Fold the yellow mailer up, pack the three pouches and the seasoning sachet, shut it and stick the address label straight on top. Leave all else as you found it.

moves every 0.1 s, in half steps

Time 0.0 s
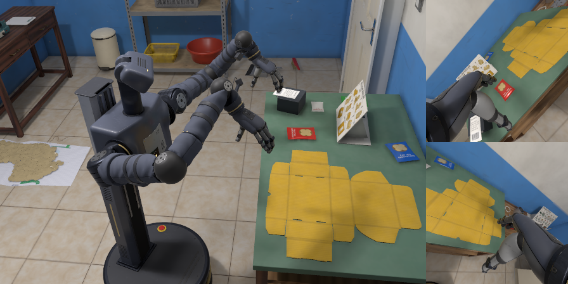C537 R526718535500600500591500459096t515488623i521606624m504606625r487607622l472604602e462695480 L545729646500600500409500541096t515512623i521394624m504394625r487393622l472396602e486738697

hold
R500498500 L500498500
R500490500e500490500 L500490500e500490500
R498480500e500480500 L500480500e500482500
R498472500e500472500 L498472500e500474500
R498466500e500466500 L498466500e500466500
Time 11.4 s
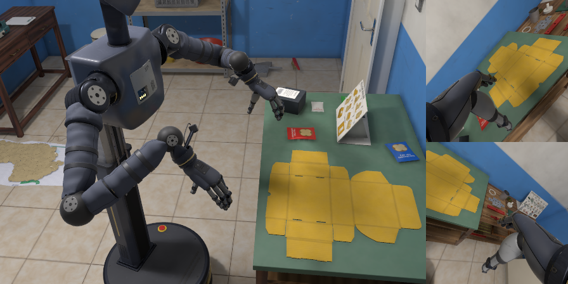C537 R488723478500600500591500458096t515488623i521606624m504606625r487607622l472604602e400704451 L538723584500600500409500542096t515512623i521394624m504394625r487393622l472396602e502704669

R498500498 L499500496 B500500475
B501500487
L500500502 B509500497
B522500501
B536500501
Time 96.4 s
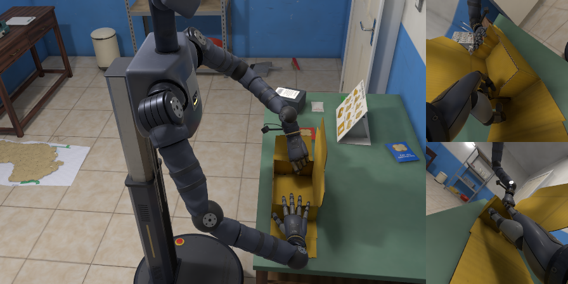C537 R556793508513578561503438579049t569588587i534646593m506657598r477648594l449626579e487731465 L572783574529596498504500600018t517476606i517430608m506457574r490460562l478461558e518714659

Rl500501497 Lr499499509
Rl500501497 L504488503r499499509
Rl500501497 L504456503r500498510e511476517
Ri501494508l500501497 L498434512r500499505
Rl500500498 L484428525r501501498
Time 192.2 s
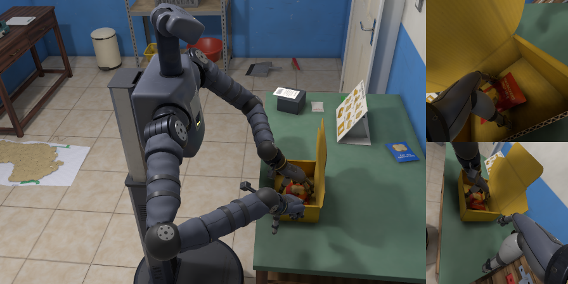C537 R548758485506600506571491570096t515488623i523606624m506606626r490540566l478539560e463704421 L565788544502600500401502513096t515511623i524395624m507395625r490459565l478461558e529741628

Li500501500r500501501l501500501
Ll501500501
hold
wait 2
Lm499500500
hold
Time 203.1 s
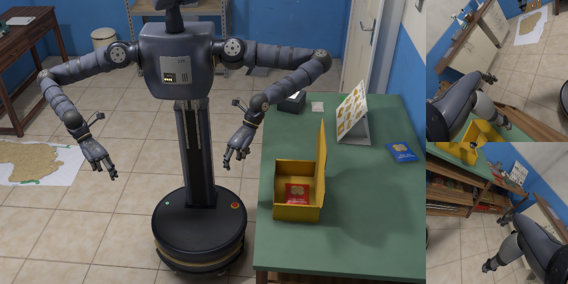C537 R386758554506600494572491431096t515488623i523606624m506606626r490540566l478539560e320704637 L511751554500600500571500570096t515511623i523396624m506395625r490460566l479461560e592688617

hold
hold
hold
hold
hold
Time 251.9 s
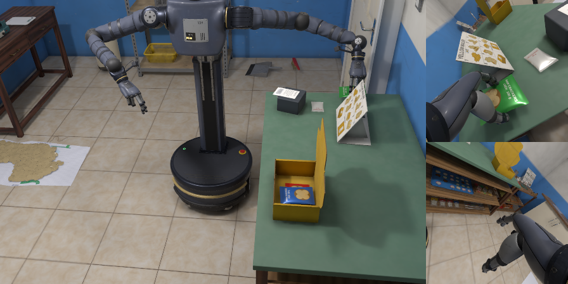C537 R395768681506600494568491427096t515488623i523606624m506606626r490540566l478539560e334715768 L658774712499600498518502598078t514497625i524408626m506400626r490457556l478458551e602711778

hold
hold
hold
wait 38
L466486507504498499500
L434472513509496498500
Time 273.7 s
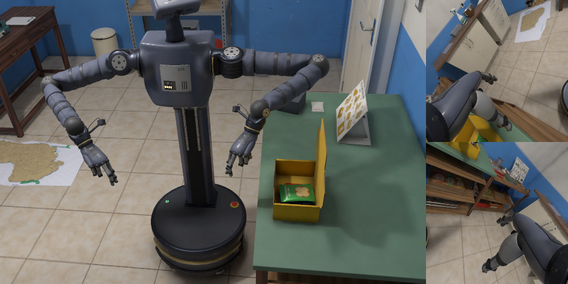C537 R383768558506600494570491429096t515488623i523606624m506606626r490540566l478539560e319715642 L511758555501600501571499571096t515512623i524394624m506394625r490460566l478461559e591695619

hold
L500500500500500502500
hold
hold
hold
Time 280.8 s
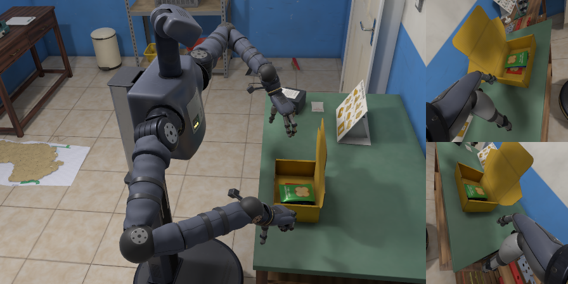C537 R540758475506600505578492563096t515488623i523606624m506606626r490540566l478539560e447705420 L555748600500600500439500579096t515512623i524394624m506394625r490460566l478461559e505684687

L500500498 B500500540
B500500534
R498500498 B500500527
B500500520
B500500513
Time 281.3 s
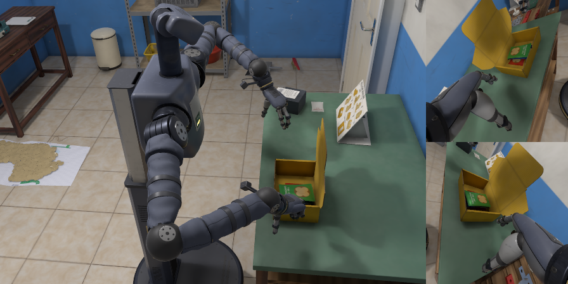C537 R549758485506600506570492570096t515488623i523606624m506606626r490540566l478539560e463704421 L550748611500600500431500572096t515512623i524394624m506394625r490460566l478461559e489684693

L500500498 B500500507
hold
hold
hold
hold
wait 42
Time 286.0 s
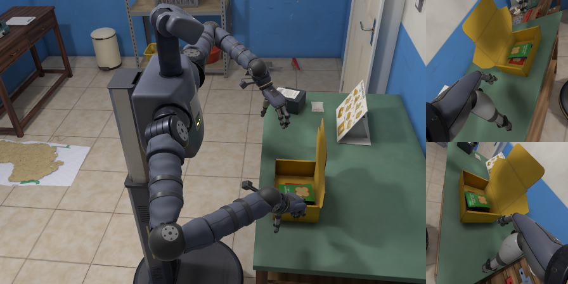C537 R549758486506600506570491571096t515488623i523606624m506606626r490540566l478539560e465704421 L550748612500600500430500572096t515512623i524394624m506394625r490460566l478461559e488684693

L515504515500484498500
L532510531500468498500
L539512539500464498500
L539512539501464496500
L539510539501462496500
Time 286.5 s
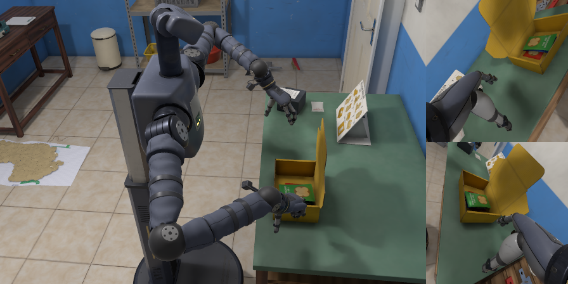C537 R549758486506600506570491571096t515488623i523606624m506606626r490540566l478539560e465704421 L558751619502600500415501552096t515512623i524394624m506394625r490460566l478461559e487685693

L539510539501462496500
L539512539501464496500
L537512536501464496500
L539512539503464496500
L539510537503464496500
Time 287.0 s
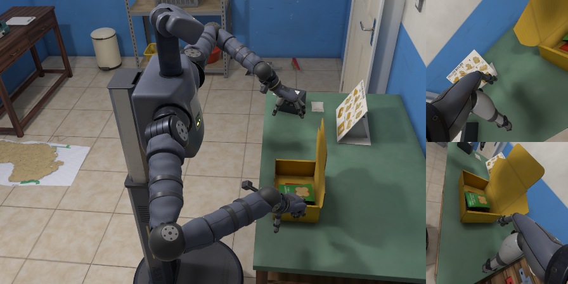C537 R549758486506600506570491571096t515488623i523606624m506606626r490540566l478539560e465704421 L569754630504600502402504520096t515512623i524394624m506394625r490460566l478461559e491686692

L539510537501462496500
L539510537501462496500
L537512536501464496500
L535514536500464498500
L535514536502464498500
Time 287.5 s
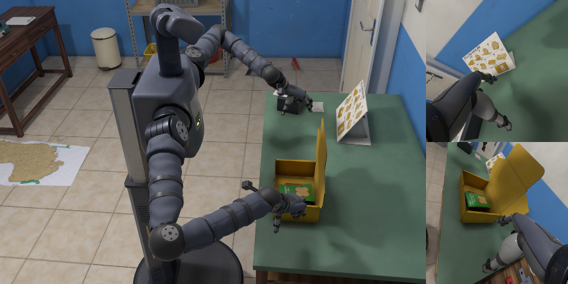C537 R549758486506600506570491571096t515488623i523606624m506606626r490540566l478539560e465704421 L579757640506600504401506485096t515512623i524394624m506394625r490460566l478461559e497688690

L536516534503464496500
L534518532501462496500e536508485
L532520531501462496500e538506483
L534522534503464496500
L535526536503464496500
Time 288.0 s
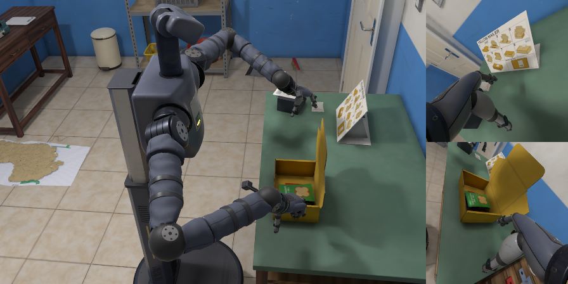C537 R549758486506600506570491571096t515488623i523606624m506606626r490540566l478539560e465705421 L589762649507599507413510452096t515512623i524394624m506394625r490460566l478461559e507691686

L536530534501464496500
L534532532501464496500
L530534531500462498500
L529536528500462498500
L529536528503464496500
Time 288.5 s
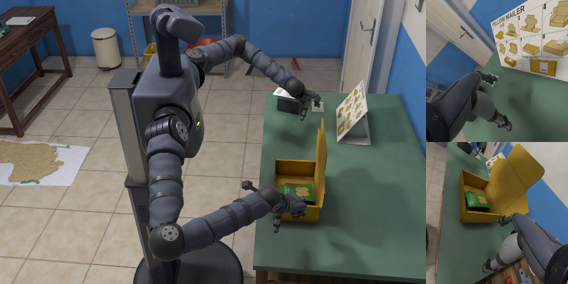C537 R549758486506600506570491571096t515488623i523606624m506606626r490540566l478539560e465705421 L598771658506599510435511425096t515512623i524394624m506394625r490460566l478461559e517696679

L531536529503464496500
L531536529501464496500
L527534526501466496500
L515520515502478498500e526508473
L505506505e510498490
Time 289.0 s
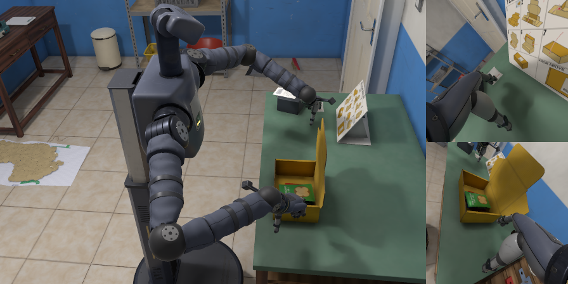C537 R549758486506600506570492571096t515488623i523606624m506606626r490540566l478539560e465704421 L605780665505599513461514409096t515512623i524394624m506394625r490460566l478461559e527702670

L500498502
L498498500
hold
Lt505497501i500498499m500499500
Lt534476502i500491496m500492499r500501505l500500501
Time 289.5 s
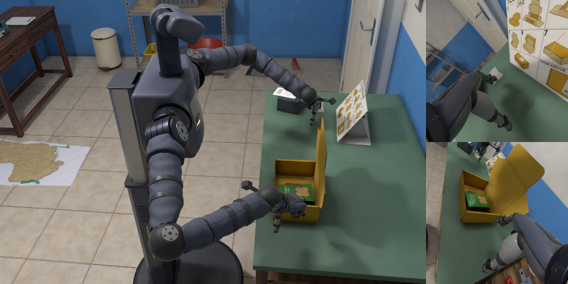C537 R549758486506600506570491571096t515488623i523606624m506606626r490540566l478539560e465705421 L605780665505599513461514409096t516511623i524393624m506394625r490460566l478461559e527702670

L500500500t557446489i502475485m499478495r499493532l500500516
Lt551421468i502470479m499465486r494453553l493478540
Lt513414454i502475479m498466481r494408532l481435535
Lt485436462m499482488r494410499l482424510
Lt479465478i501494493m499491491l488443485
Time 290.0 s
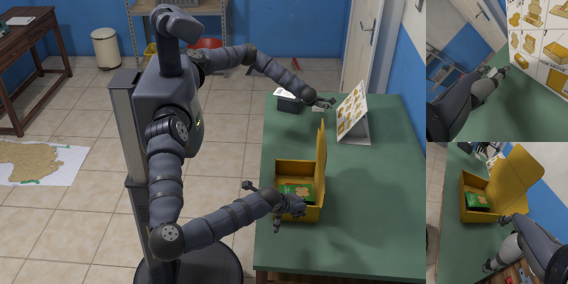C537 R549758486506600506570491571096t515488623i523606624m506606626r490540566l478539560e465705421 L605780665505599513461514409038t571408581i526358599m504352608r483376614l462402602e527702670

Lt487489494m500495494l497480487
Lt493497499r499492492l500492493
Lm500498498l501496496
Lm500499500r500496496
Ll500498498
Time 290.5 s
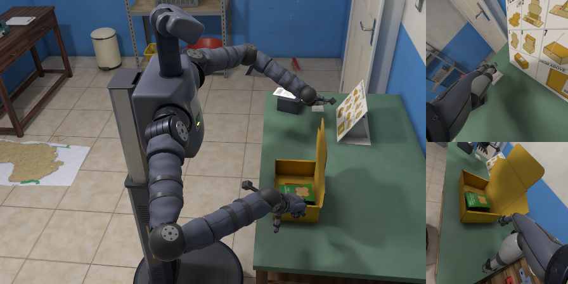C537 R549758486506600506570491571096t515488623i523606624m506606626r490540566l478539560e465705421 L605780665505599513461514409030t555396574i527356596m504347602r482355598l461378587e527702670

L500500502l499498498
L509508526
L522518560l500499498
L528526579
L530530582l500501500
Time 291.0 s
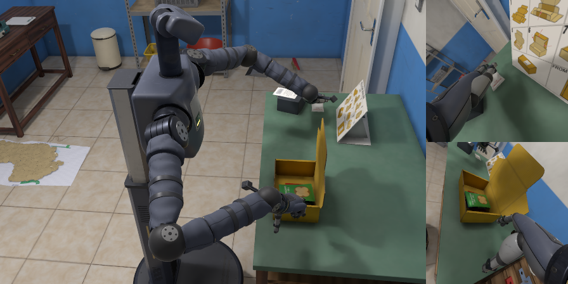C537 R549758486506600506570491571096t515488623i523606624m506606626r490540566l478539560e465705421 L609783676505599513461514409030t555396574i527356596m504347602r483355597l460377584e527704669

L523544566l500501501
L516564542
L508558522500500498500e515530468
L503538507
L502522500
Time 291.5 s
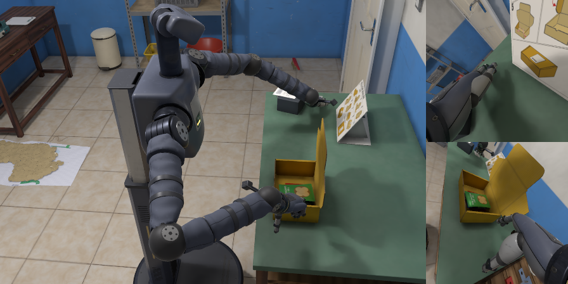C537 R549758486506600506570491571096t515488623i523606624m506606626r490540566l478539560e465704421 L612796687505599513461514409030t555396574i527356596m504347602r483355597l460378585e530711663

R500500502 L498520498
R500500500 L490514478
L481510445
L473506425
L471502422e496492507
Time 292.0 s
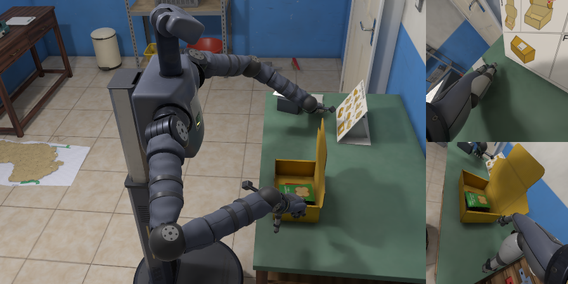C537 R549758486506600506570491571096t515488623i523606624m506606626r490540566l478539560e465705421 L609799677506599513461515409030t555396574i527356596m504346601r483355597l460378585e529712663

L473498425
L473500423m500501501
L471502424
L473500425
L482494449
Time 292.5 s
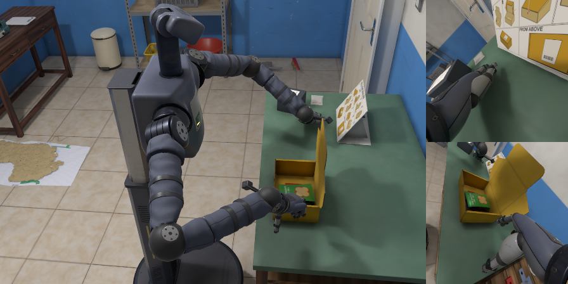C537 R549758486506600506570491571096t515488623i523606624m506606626r490540566l478539560e465705421 L601799656506599513461515409030t555396574i527356596m504347602r483355597l460378585e529713662

L495484485
L499466504e499476514
L499450504
L499442496
L499442494
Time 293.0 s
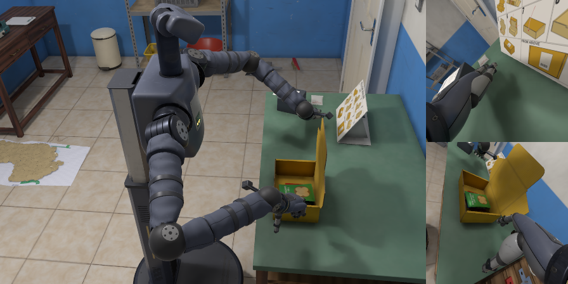C537 R549758486506600506570491571096t515488623i523606624m506606626r490540566l478539560e465704421 L600789654506599513461514409030t555396574i527356596m504347602r483355597l460378585e529708666

L501458496
L500482500
hold
hold
hold
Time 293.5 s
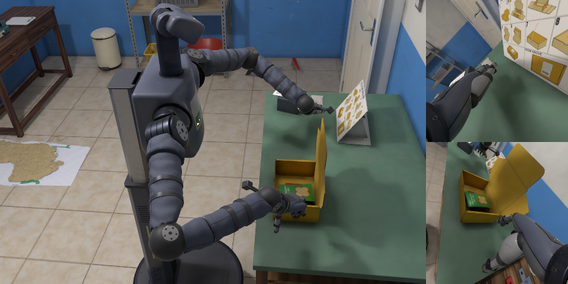C537 R549758486506600506570491571096t515488623i523606624m506606626r490540566l478539560e465704421 L600784653506599513461514409030t555396574i527356596m504347602r483355597l460378585e528705667

hold
hold
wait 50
R476484499497512504500t500513501i500490501m500493499 L491482492500516500500
R452470496494526507500t500517501i500485501m500488499 L483462482500532502500
R442464496492532509500t500515501i500487500m500489500 L477454481500536502500
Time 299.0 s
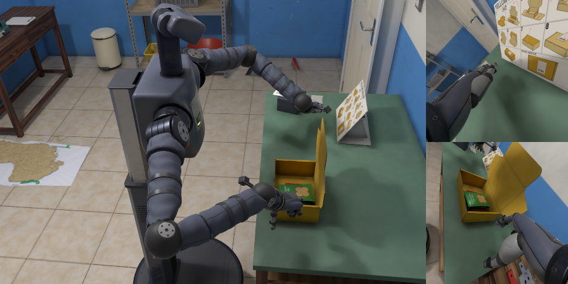C537 R544755485504600504576495564083t515499624i523595626m506599625r490540566l478539560e462699419 L599780651506599512450514414030t555396574i527356596m504347602r483355597l460378585e526703671

R446466497492530509500t500513500i500489500m500487500 L477454481498536502500e470466537
R468482497t500507500i500488500m500488500 L477456481498536502500
R492496498500506502500t500506500i500490500m500488500 L480458477500536502500
Rt500504500i500495500m500495500 L479462475500536502500
R500500500t500504500i500498500m500495500 L477462473498536502500
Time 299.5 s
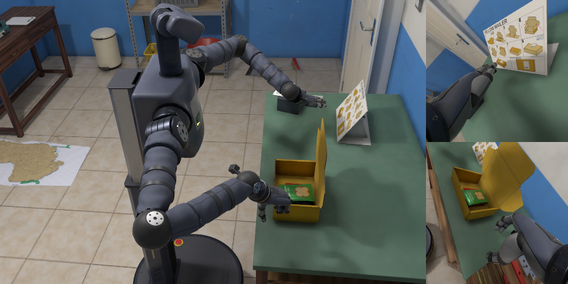C537 R537751485500600500585500553053t515512624i523579625m506582625r490540566l478539560e458690418 L593768645509599509424513436030t555396574i527356596m504347602r483355597l460378585e517695680

R498498500t500499500m500499500 L473466474498538502500
Rt500504500i500497500m500497500r500500499l501500499 L471470473500538500500
Rt500502500i500499500r500501500l501500500 L469476473500536500500
Rt500504500i500498500m500498500r500500499l500500499 L469478471498536502500
Rt501500500i500501500r500500501l500499500 L470480469497536504500
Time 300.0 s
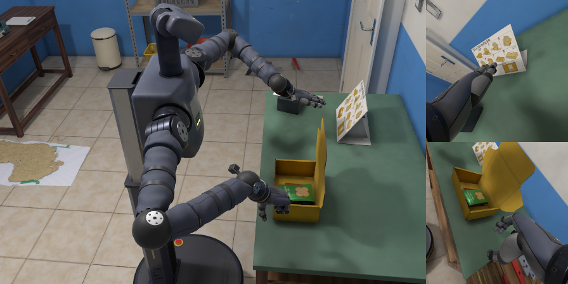C537 R537751485500600500585500553047t515516624i523577625m506578625r490540566l479539559e458690418 L585760638511599505407512466030t555396574i527356596m504347602r483355597l460378585e507691686

Rt500499500 L466482468500536502500
Rt500499500l500500501 L464484468500536502500
L464486468498536502500
L464486466498536502500
L462486466500536502500
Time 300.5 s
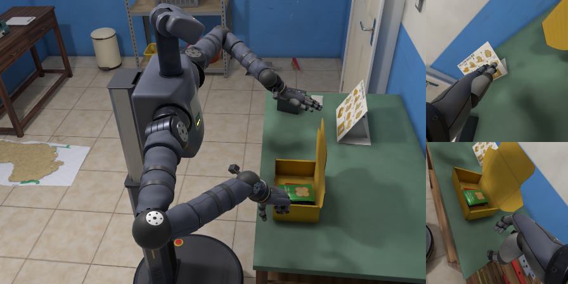C537 R537751485500600500585500553048t515515624i523578625m506578625r490540567l479539560e458690418 L576756629510599501400510500030t555396574i527356596m504347602r483355597l460378585e498688690

Rr500500499 L464486466500536502500
L464486468498536502500
L464486466498536502500
L466486468498534502500
L479492481500520502500
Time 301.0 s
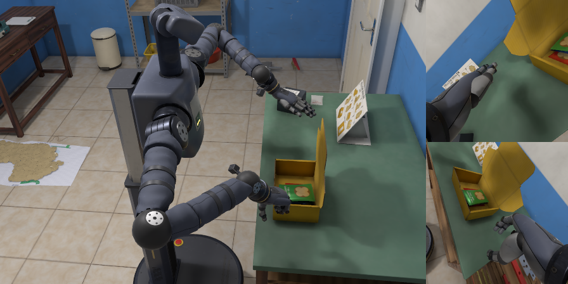C537 R537751485500600500585500553048t515515624i523578625m506578625r490540566l479539560e458690418 L566752619509600497406509533030t555396574i527356596m504347602r483355597l460378585e492686692

L493498494500506500500
hold
hold
hold
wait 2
R502500498
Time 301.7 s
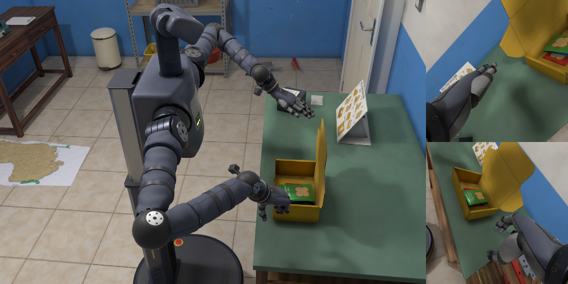C537 R537751485500600500585500553048t515515624i523578625m506578625r490540566l479539560e458690418 L565752619509600497407509535030t555396574i527356596m504347602r483355597l460378585e492686692

hold
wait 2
Rt500499500i500502500
Rt500494501i499508501m499491497
Rt500488501i496514501m499474480
Rt500480500i494522499m500468461
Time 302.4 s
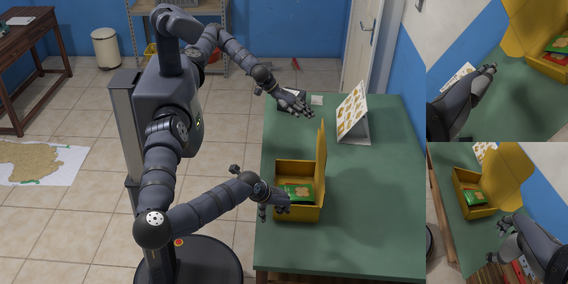C537 R537751484500600500585500553052t515506625i521590627m505557612r490540566l479539560e458690418 L565752619509600497407509535030t555396574i527356596m504347602r483355597l460378585e492686692

Rt500480498i494519497m501479457
Rm501494476
Rt500493498i498503499m501498491
Rm500499495
hold
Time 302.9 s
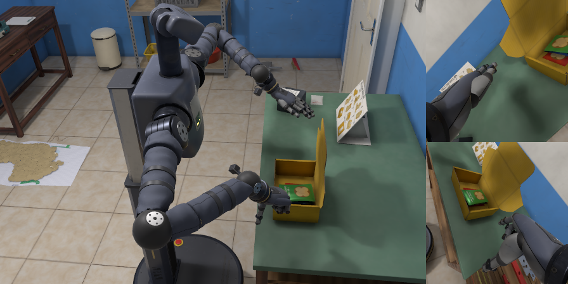C537 R537751484500600500585500553071t515488623i516605624m506543575r490540566l479539560e458690418 L565752619509600497407509535030t555396574i527356596m504347602r483355597l460378585e492686692

Rt500499500
hold
B500500503
B500500509
B500500516
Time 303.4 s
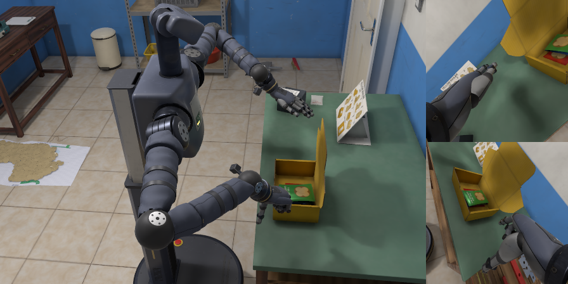C537 R538751486500600500584500554072t515488623i516605624m506543574r490540566l479539560e459690418 L564752620509600497406509534030t555396574i527356596m504347602r483355597l460378585e490686693

B500500523
R500500502 L500500502 B500500530
B500500537
R500500502 B500500542
B500500548
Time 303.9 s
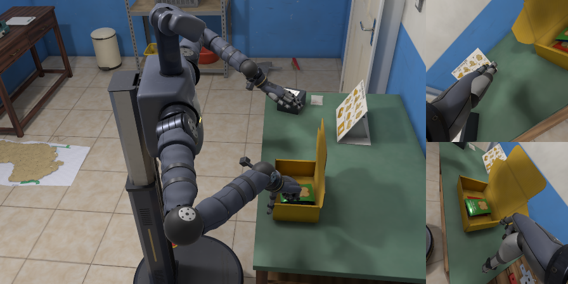C537 R547751499500600500576500565072t515488623i516605624m506543574r490540566l479539560e476691421 L555752635509600498403509521030t555396574i527356596m504347602r483355597l460378585e474686697

L498500502 B500500554
B500500560
R500498502 B500500564
B500500568
B500500572
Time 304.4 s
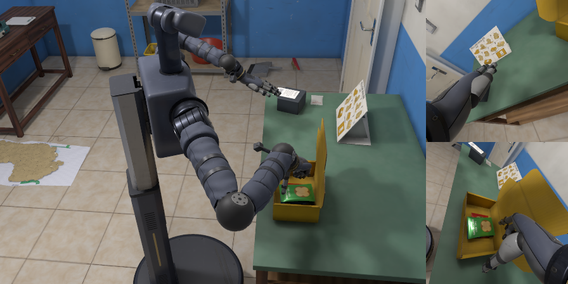C537 R558751524500600500559500581072t515488623i516605624m506543574r490540566l479539560e507691431 L533752659509600501400509497030t555396574i527356596m504347602r483355597l460378585e441686699

B500500576
R500500502500498500500 B500500579
B500500581
B500500583
R500500500 B500500584
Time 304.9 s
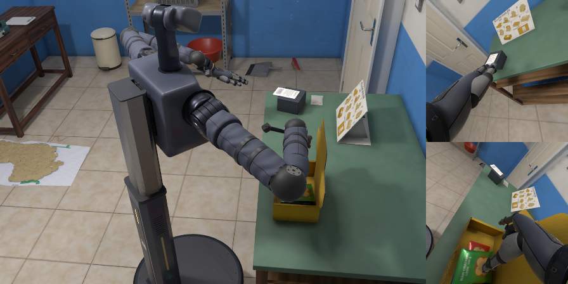C537 R563751559500600500531500595072t515488623i516605624m506543574r490540566l479539560e542691454 L499752680508600503406509468030t555396574i527356596m504347602r483355597l460378585e400686691

B500500584
B500500584
B500500584
B500500583
B500500580
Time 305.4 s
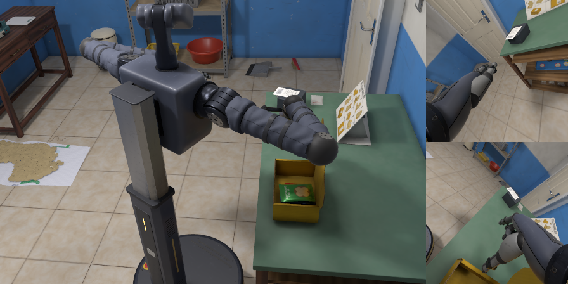C537 R557751595500600500499500600072t515488623i516605624m506543574r490540566l479539560e570691489 L458752689507600506421509440030t555396574i527356596m504347602r483355597l460378585e361686669

B500500578
B500500575
B500500571
B500500567
B500500563
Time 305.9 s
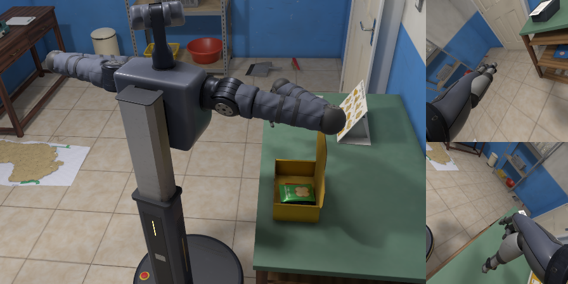C537 R543751623500600500473500596072t515488623i516605624m506543574r490540566l479539560e584691525 L423752687505600507440509421030t555396574i527356596m504347602r483355597l460378585e333686641

B500500558
R502500498 B500500552
B500500546
B500500540
B500500534
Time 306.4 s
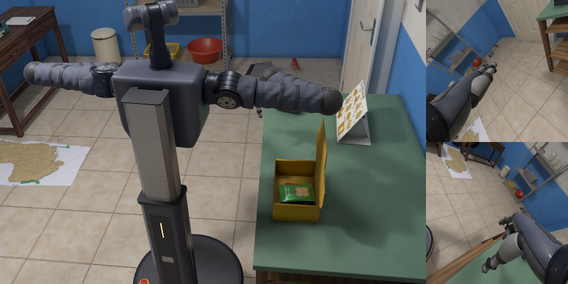C537 R530751639500600500456500590072t515488623i516605624m506543574r490540566l479539560e588691552 L400752681504600508455509411030t555396574i527356596m504347602r483355597l460378585e320686617

L502500500 B500500527
R500500498500502500500 B500500520
B500500514
R502500498 L502498500
B505500502
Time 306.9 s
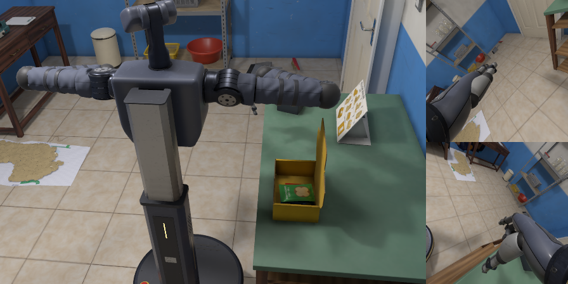C537 R526751644500600500451500587072t515488623i516605624m506543574r490540566l479539560e588691561 L393752678503600508460509409030t555396574i527356596m504347602r483355597l460378585e316686609

B515500500
L501502504 B528500500
B541500499
B551500499
B558500500
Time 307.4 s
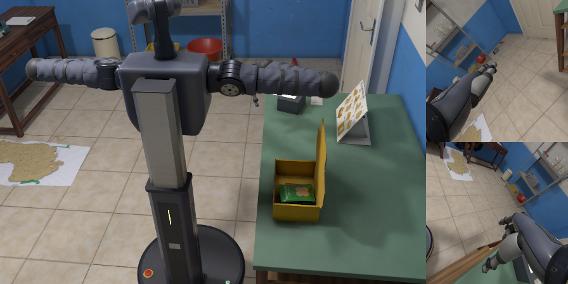C537 R529751664500600500452500587072t515488623i516605624m506543574r490540566l479539560e591690578 L396752698503600509460509409030t555396574i527356596m504347602r483355597l460378585e319686626

B561500500
B562500500
B559500500
B553500501
B545500501
